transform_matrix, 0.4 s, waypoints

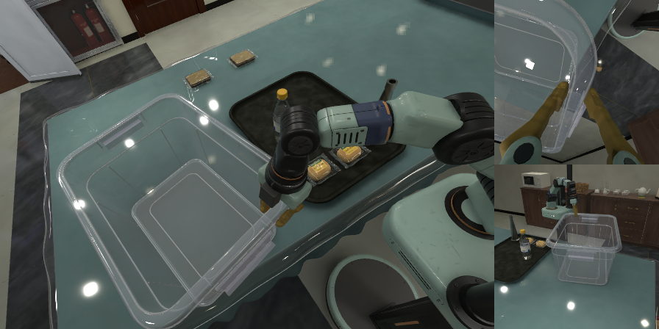R 219 377 285, 0 21 -98, -93 -36 -8, 28. Camera 21 449 756, 58 -11 -81, -38 -91 -14
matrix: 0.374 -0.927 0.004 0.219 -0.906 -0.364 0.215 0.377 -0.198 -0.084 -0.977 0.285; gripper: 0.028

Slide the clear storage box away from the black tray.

matrix: 0.378 -0.926 0.021 0.224 -0.904 -0.363 0.226 0.383 -0.202 -0.105 -0.974 0.287; gripper: 0.046
